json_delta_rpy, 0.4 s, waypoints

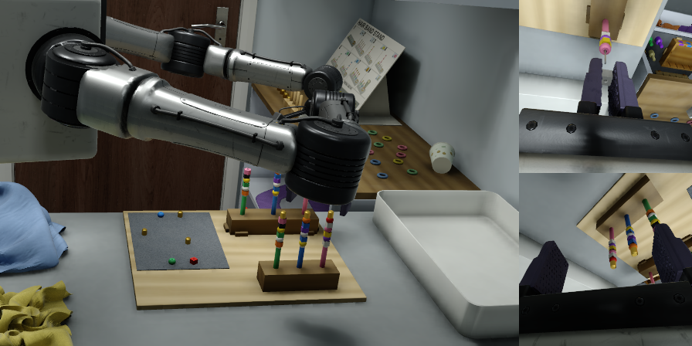R 491 -199 247, 0 0 -100, -70 71 0, 94. L 640 101 200, 0 0 -100, 18 98 0, 12. Base. Camera -179 -1295 831, 41 82 -39, 91 -40 11

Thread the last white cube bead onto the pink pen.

{"right": {"position": {"x": -0.5, "y": 0.5, "z": 0.4}}, "left": {"position": {"x": -0.5, "y": -0.7, "z": -16.1}, "rotation": {"roll": 0.3, "pitch": -0.3, "yaw": -0.1}, "grip": 0.08}, "base": {"forward": -0.4, "left": -0.2, "turn_left": 0.0}}
